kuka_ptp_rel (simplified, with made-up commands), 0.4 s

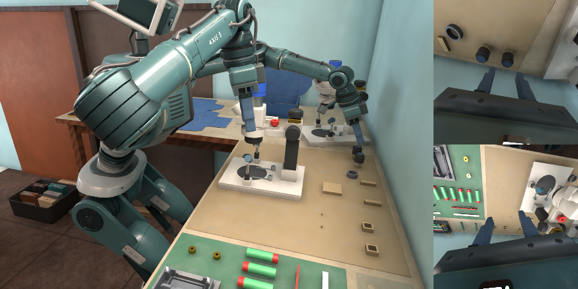R joints 131 65 -92 125 117 -102 56, 330 -245 254, 17 2 -98, -13 99 0, 54. L joints 103 8 -122 46 112 -57 22, 698 98 82, 40 -9 -91, 22 98 0, 44. Torso joints 264. Base. Camera 325 -852 472, -9 91 -41, 100 10 -1

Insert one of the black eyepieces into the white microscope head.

L: PTP_REL {A1 -3.01, A2 -0.29, A3 0.00, A4 -0.73, A5 -1.63, A6 2.23, A7 0.37}
